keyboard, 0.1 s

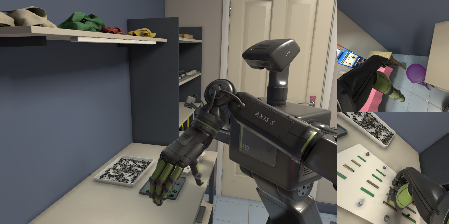R 93 647 1436, -1 100 -1, -92 0 38, 4, tips 18 33 106, 19 60 107, 7 44 67, -10 41 60, -22 40 54. L 18 300 512, 0 100 0, 88 0 48, 96, tips 15 12 123, 21 -106 124, 4 -106 125, -13 -107 122, -28 -104 102. Base. Camera 662, 0 24 97, 100 1 0

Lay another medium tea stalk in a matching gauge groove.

R> z6 index -1 1 1 middle 0 0 2 ring 0 0 3 little 0 -1 3
